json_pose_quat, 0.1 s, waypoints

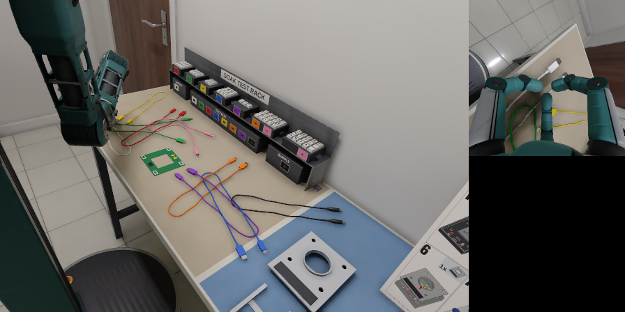R 198 348 32, 5 61 -79, 88 35 32, 17, tips 0 -17 136, 15 9 136, -14 8 136. Base. Camera -30 -603 554, 56 57 -60, 76 -64 9
{"arm": {"position": [0.198, 0.348, 0.032], "rotation": [0.147, -0.491, -0.808, -0.289], "gripper": 0.017, "thumb": [0.000, -0.017, 0.136], "index": [0.015, 0.009, 0.136], "middle": [-0.014, 0.008, 0.136]}, "base": [0.000, 0.000, 0.000]}

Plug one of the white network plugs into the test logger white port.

{"arm": {"position": [0.193, 0.365, 0.027], "rotation": [0.175, -0.499, -0.802, -0.277], "index": [0.014, 0.008, 0.136], "middle": [-0.014, 0.009, 0.136]}}
